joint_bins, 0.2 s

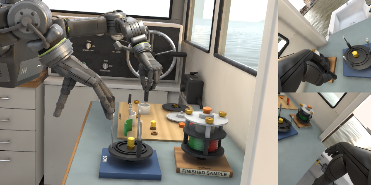R joints 130 99 -112 111 95 -72 -7, 423 -440 269, 0 0 -100, 94 34 0, 81, tips 13 -10 103, 18 89 104, 3 90 105, -11 90 102, -24 88 86. L joints 101 39 -97 111 77 -55 35, 508 35 228, 0 0 -100, -72 69 0, 7, tips 13 -28 104, 20 -48 106, 5 -48 104, -9 -36 48, -18 -34 44. Torso joints 774. Base. Camera 596 -1068 467, -10 97 -23, 99 12 7

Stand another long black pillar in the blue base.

128 128 128 128 128 128 128 255 128 128 128 128 128 128 128 128 128 128 128 128 128 128 128 125 110 131 119 128 128 126 0 128 128 128 128 128 128 128 128 128 128 128 128 128 128 128 128 128 128 128
